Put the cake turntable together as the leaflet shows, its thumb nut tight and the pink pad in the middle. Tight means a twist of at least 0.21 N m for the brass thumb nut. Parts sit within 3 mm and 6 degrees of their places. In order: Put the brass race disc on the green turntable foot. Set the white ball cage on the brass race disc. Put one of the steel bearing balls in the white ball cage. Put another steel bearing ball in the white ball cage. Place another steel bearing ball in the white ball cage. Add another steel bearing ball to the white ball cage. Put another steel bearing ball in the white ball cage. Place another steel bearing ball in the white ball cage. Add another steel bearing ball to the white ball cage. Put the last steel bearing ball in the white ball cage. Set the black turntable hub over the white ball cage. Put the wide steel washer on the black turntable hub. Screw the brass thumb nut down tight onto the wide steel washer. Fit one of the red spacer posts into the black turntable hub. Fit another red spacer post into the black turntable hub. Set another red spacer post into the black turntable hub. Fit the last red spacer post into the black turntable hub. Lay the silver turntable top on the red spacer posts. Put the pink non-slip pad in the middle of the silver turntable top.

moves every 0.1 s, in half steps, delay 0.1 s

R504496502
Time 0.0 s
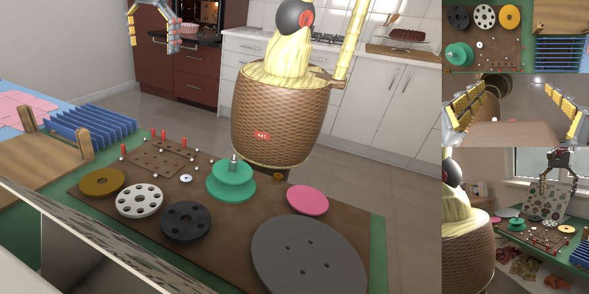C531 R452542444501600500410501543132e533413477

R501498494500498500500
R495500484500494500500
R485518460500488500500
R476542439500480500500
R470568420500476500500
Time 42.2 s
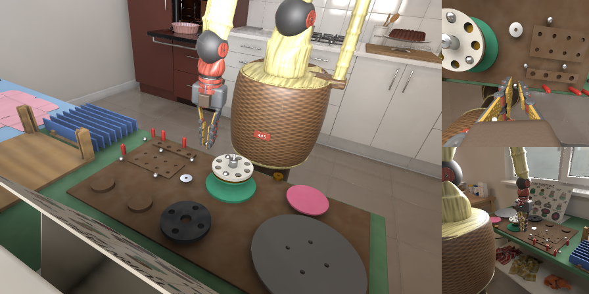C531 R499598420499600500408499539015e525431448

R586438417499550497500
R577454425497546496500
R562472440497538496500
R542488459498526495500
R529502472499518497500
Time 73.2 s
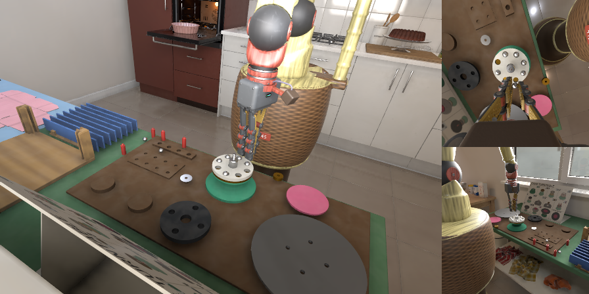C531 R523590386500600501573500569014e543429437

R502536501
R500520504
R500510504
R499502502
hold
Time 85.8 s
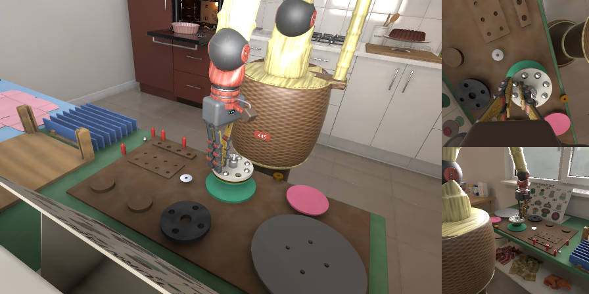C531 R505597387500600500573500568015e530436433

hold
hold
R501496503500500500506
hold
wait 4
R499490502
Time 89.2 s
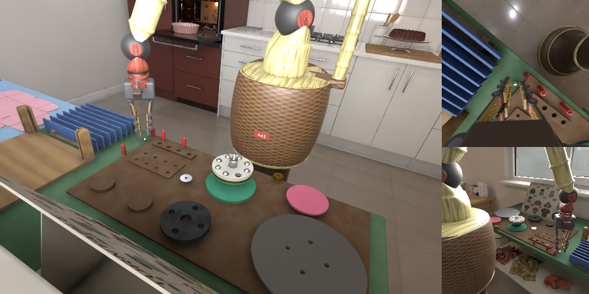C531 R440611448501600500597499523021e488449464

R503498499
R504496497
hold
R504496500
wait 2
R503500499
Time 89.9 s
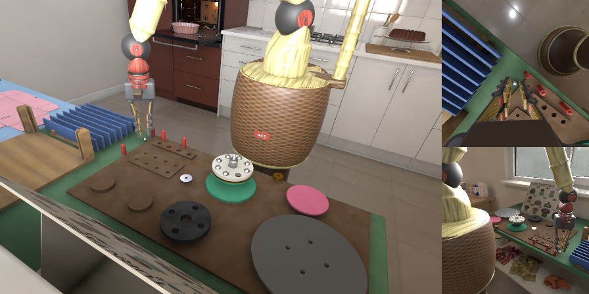C531 R440611447501600500597499523021e488449464

R504504500
R504510500
R503510499
R503508499
R502506501499502502500
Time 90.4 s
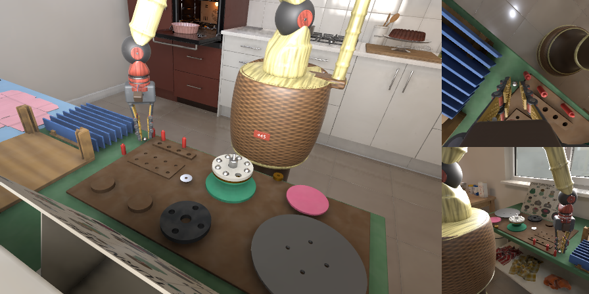C531 R441614447501600500597499523021e487451463

R497502501
R491498500
R486496497
R486496497
R486496497
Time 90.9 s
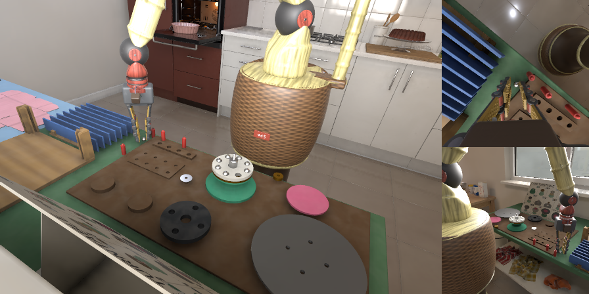C531 R438614446501600500597499522021e486453463

R488496498
R492502498
R497506501
R502506501
hold
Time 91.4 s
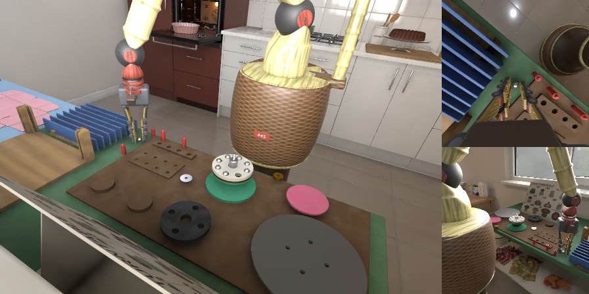C531 R436616446501600500597499522021e484454463

hold
hold
R504496502500500500491
hold
hold
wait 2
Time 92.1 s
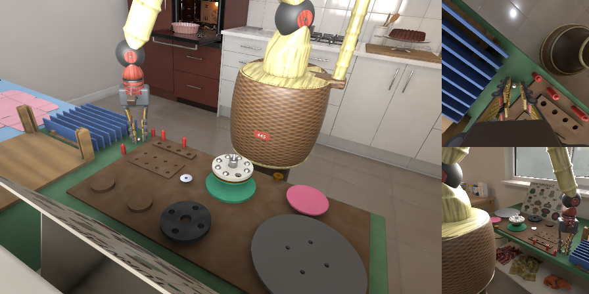C531 R436616446501600500597499522019e485454463

hold
hold
hold
R503482499
R506466497500498500500
R523444483500486500500
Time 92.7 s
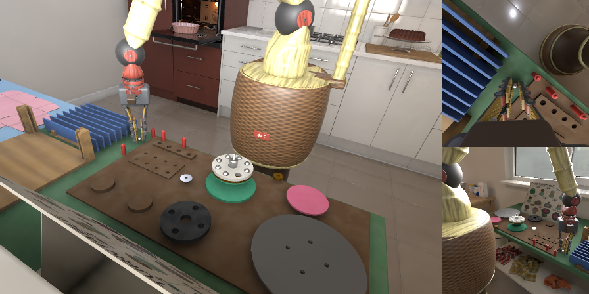C531 R436613446501600500597499523014e486452463

R548432467500474500500
R570424447500464500500
R585426435500456500500
R592432427501450498500
R595436426499448497500
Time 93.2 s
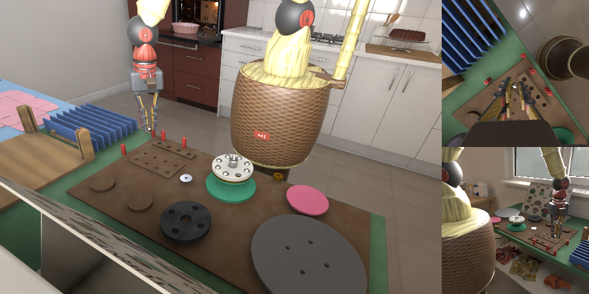C531 R453596432500600501585500553014e503437458

R595442426499448497500
R597446425499448497500
R599450422499446497500
R602454421499444497500
R602460421499444497500
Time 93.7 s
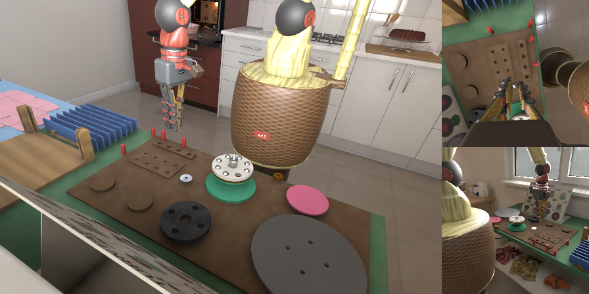C531 R477583413500600501552499586014e522427453

R603466419498444499500
R603474419499444497500
R605484420499442497500
R600498420499444497500
R593512425497448496500
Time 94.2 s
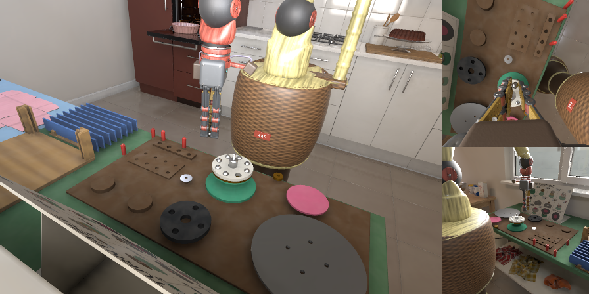C531 R503578392500600501505499600014e536425446

R575528441497458496500
R557540458499468497500
R538548473499478497500e496530444
R524550481498486499500e492532448
R513546489496492498500e491530459
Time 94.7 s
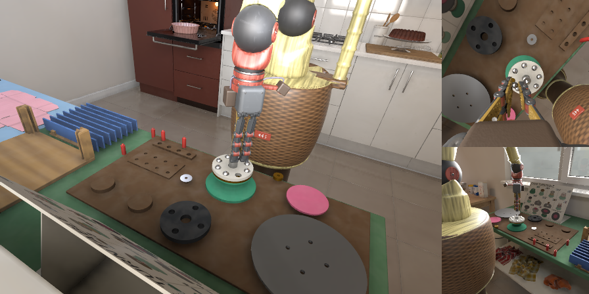C531 R517589381500600501478499598014e539430434

R506538497e491530470
R502522501e493520480
R499510502e494514485
R498504504e497508489
Re498508492
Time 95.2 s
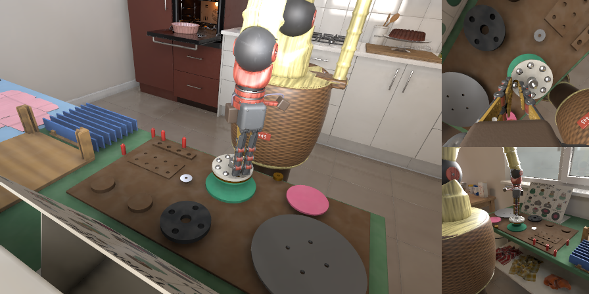C531 R518594381501600500477500597014e538434430

R501498503
R501496503
hold
hold
R498498504
R495498504
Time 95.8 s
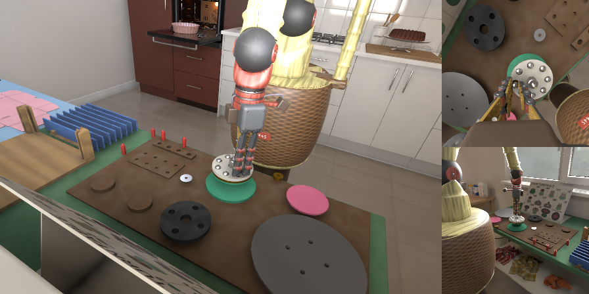C531 R518594381501600500477500597014e538434430

hold
R498496504
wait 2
R501500503
R501502503
R501506503
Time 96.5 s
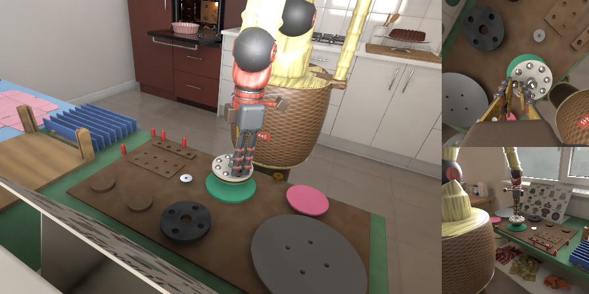C531 R517595381501600500477500597014e537435430

R501508503
R501506503
R499500502499500502500
hold
hold
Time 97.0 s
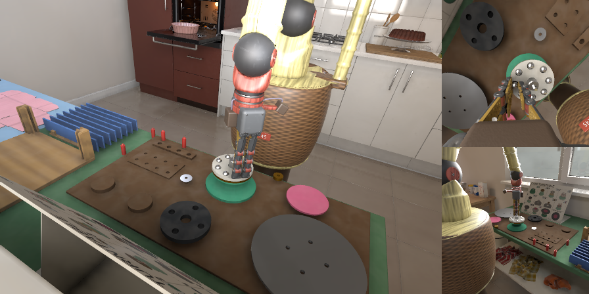C531 R518597381500600500477500597014e537436429

R498498504500500500506
R499498502
hold
hold
hold
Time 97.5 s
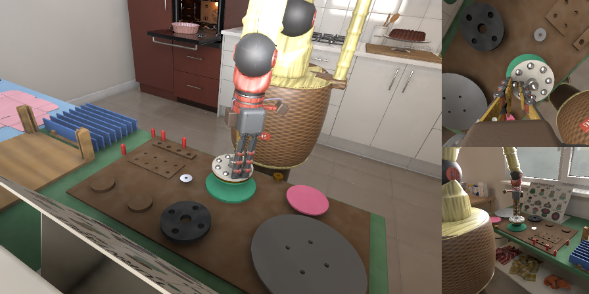C531 R518597381500600501477500597020e537436429

hold
R500494504
R498486504
R499474502
R499452502
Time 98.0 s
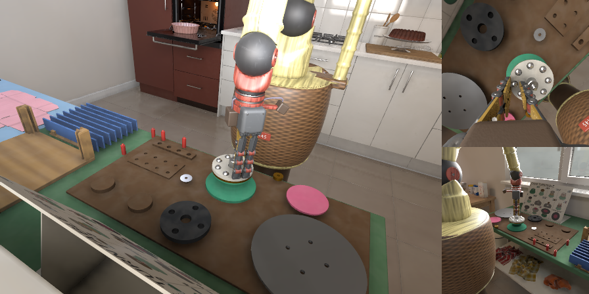C531 R518595381500600500477500597020e538434431

R501438503
R499450502
hold
R498498504
hold
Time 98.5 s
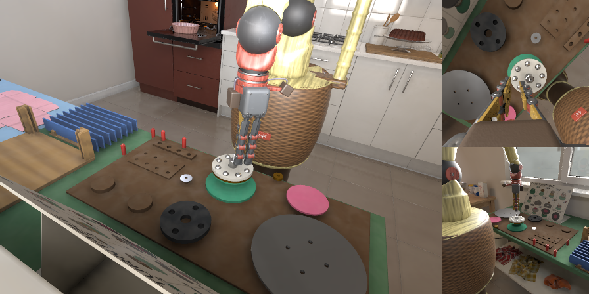C531 R518586381500600500477500597020e540429436

hold
hold
R501484503500500500540
R497474501500500500540
R487466491500500500540
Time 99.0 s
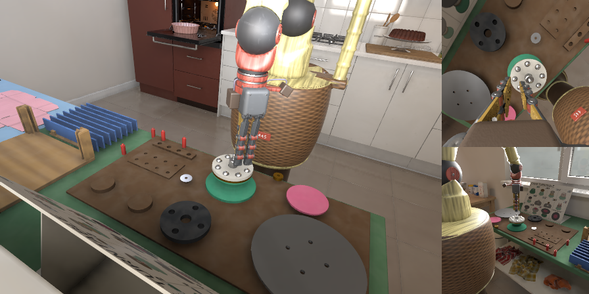C531 R518585381500600500477500597020e541428437

R471470478500500500540
R448490454500500500540
R428520436500500500540
R420544429501500498540
R422552430500500500540
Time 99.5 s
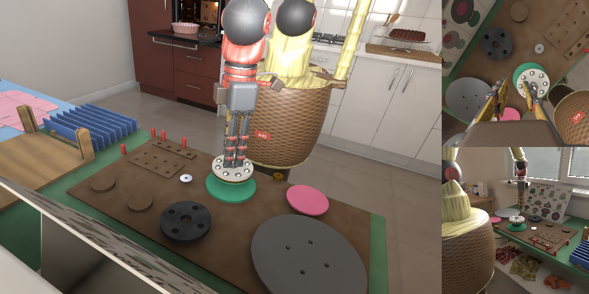C531 R506584370501600501477499597045e533435429

R430554440497500501540
R439552449496500503540
R451546460497500501540
R464540469499498502540
R475532480499498502540
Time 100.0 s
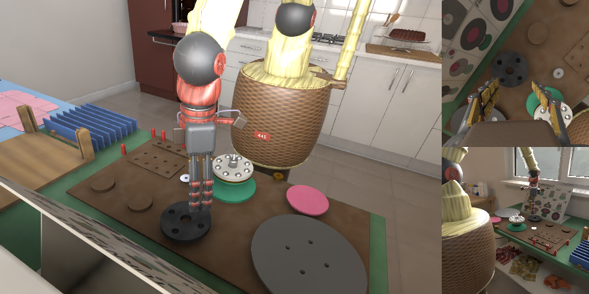C531 R490599355502600501477499597094e522450416

R483528486497500501538
R490534493
R495542497
R499540502499500502500
R500528500
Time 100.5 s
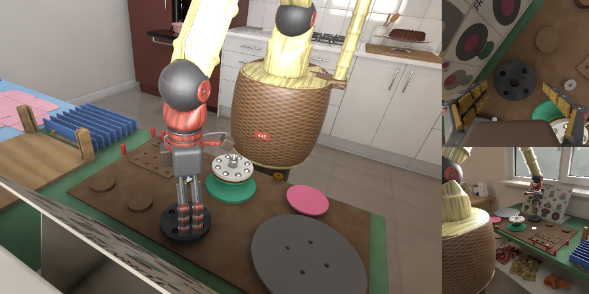C531 R487608353502600501477500597131e519458412

R502516501
R501508503
hold
R499498502
hold
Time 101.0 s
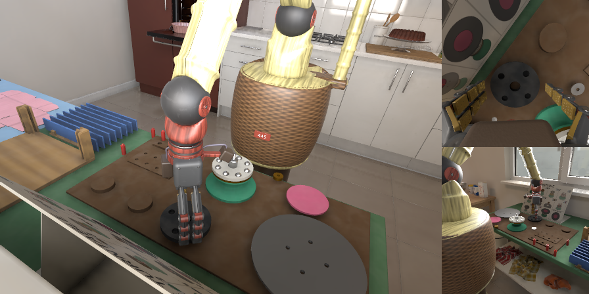C531 R487612353501600500477500597132e519460411

hold
hold
hold
R502496501
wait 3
R499500502
R499504502
R499508502
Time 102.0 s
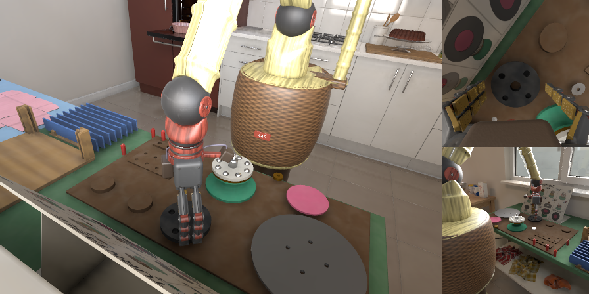C531 R487612353501600500477500597132e519460411

R501508503
R501504503
hold
hold
R499496502500500500472
hold
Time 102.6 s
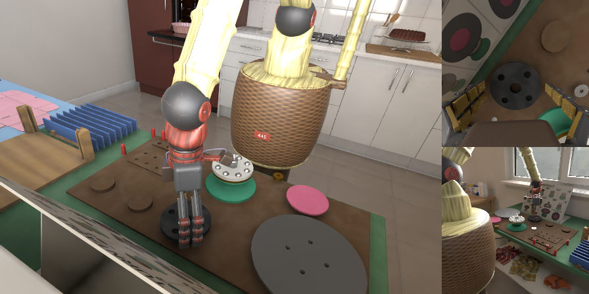C531 R487614353501600500477500597132e518461410

hold
hold
hold
hold
hold
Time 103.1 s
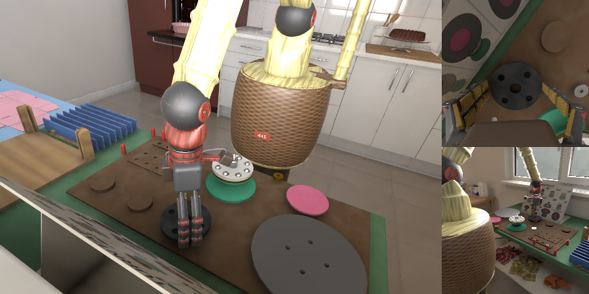C531 R487614353501600501477500597115e518461410

hold
hold
R501498503
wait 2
R503484506
R509470514
R519444528
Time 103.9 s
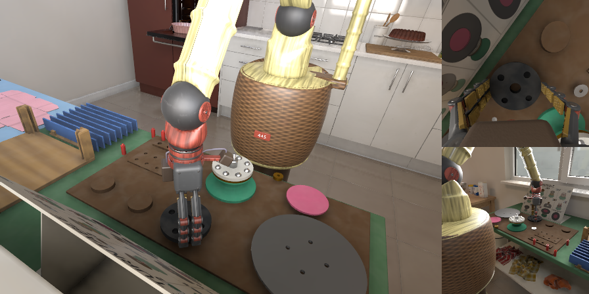C531 R488612353501600500477500597115e519459411

R532426547
R544414562
R553412574
R558416582
R559422584503498499500
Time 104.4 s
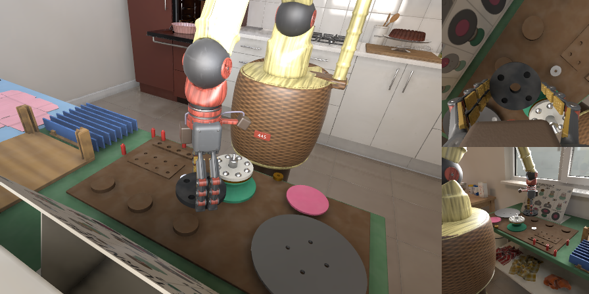C531 R499592369500600499477501597115e529439427

R560438587
R559454584
R550480572
R537502554
R524524536
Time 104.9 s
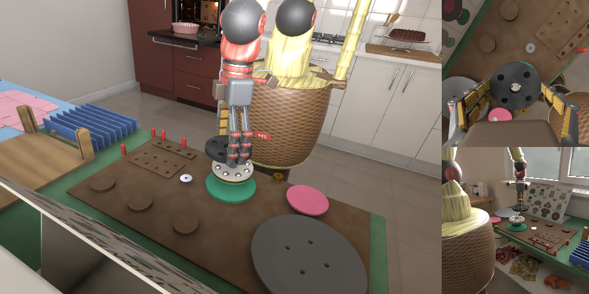C531 R512583387500600500476500597115e538427441

R514534524
R508536515
R506530510
R502518505
R501508503
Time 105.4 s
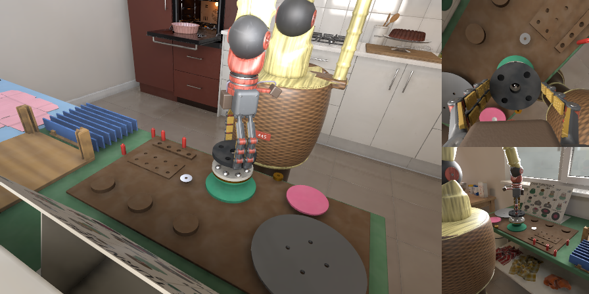C531 R515592391500600501476499597115e537431437

R499502502
hold
hold
hold
R498498504
R498502504
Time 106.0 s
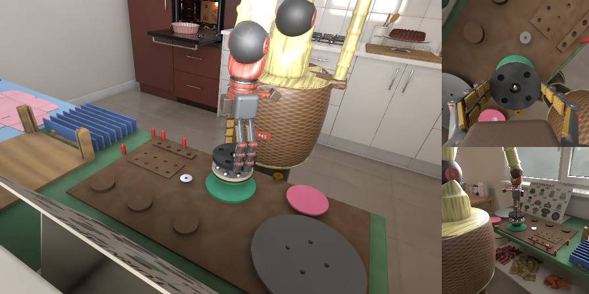C531 R515593391500600501476499597115e537431437

R501512503
R501520503
R501518503
R499510502
hold
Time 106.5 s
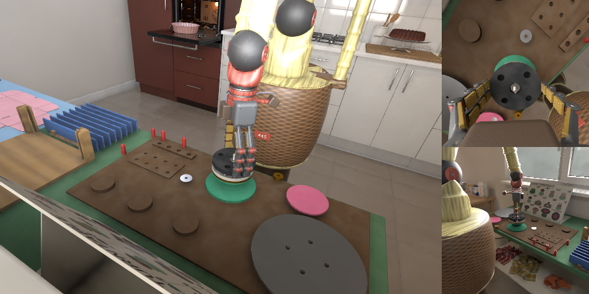C531 R515597391500600501476499597115e535434434

hold
hold
hold
R499498502500500500513
hold
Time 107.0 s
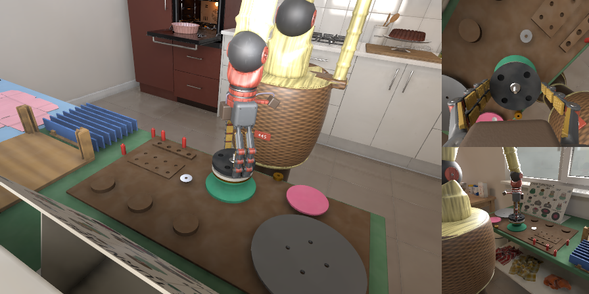C531 R515597391500600501476499597115e535434434

hold
hold
hold
hold
hold
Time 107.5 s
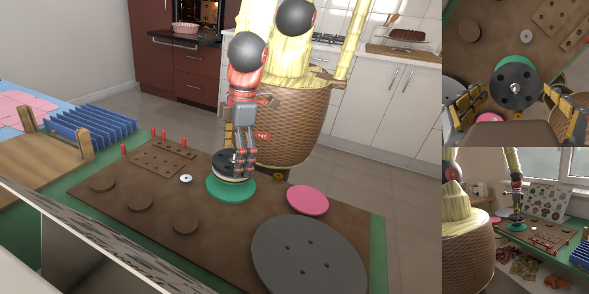C531 R515597391500600501476499597128e535434434

R499490502
R498482504
R498472504
R501466503
R499474502
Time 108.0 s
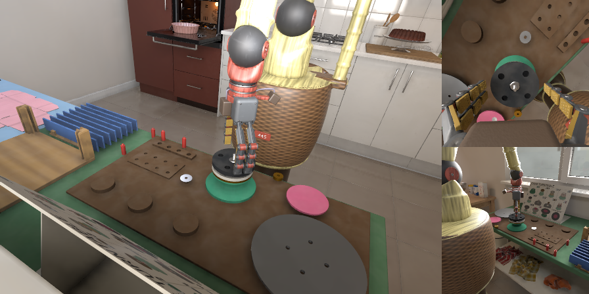C531 R515593391500600501476499597128e537431437

R499486502
hold
hold
R494486503498500499460
R479474505498500499460
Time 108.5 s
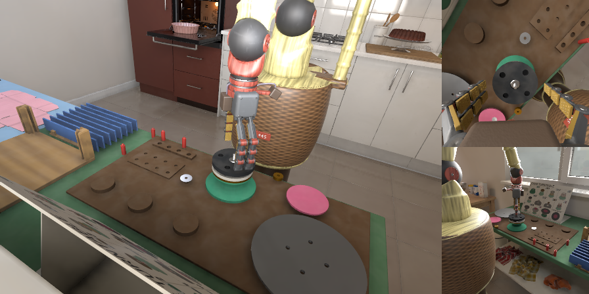C531 R514591391501600501476499597128e537430438

R447468505500500500460
R415474506
R394498506500502500460
R391524509500502500460
R411548509501502503460
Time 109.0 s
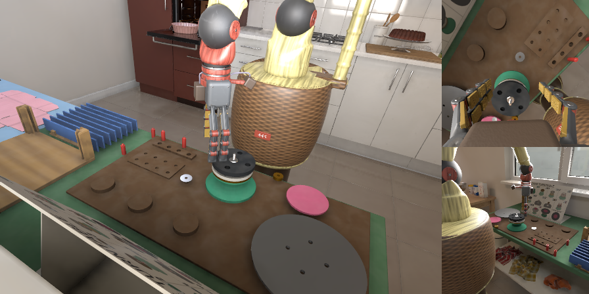C531 R494589392502600500477500597101e527432440

R435558506501500503460
R461566504501500503460
R476568503499500502463
R489558503
R496542503
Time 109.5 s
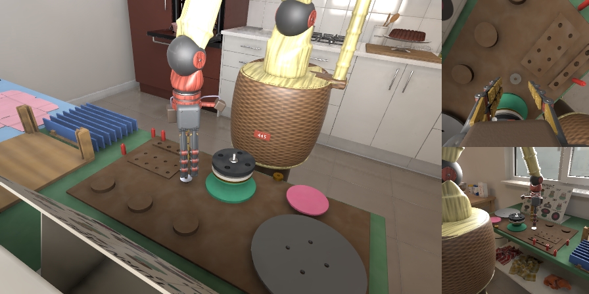C531 R483605393502600501477500597055e515444433

R500522500
R503514504
hold
hold
hold
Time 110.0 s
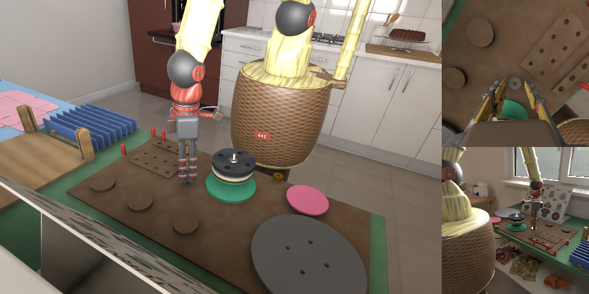C531 R483609393501600500477500597045e514447431

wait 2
R502502501
R502506501
R502510501
R500510500
R500506500
